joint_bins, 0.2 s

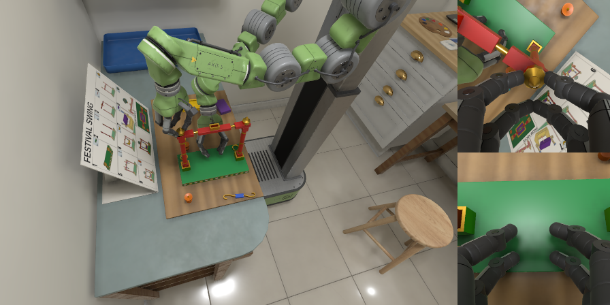R joints -34 -2 56 25 52 -73 44, 450 195 56, 0 56 -83, 100 0 0, 34, tips 18 -25 146, 18 25 147, -18 26 147, -18 -25 147. L joints 2 9 67 36 61 -149 -86, 574 214 258, 0 0 -100, 82 57 0, 17, tips 18 17 146, 18 -16 146, -18 -5 145, -18 5 145. Torso joints 808. Base. Camera 579 673 813, -21 -51 -84, -96 27 8

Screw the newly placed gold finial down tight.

128 128 128 128 128 128 128 68 128 128 128 128 128 128 128 128 128 128 128 128 129 126 129 131 129 128 124 4 128 128 128 128 128 128 128 128 128 128 128 128 128 128 128 128
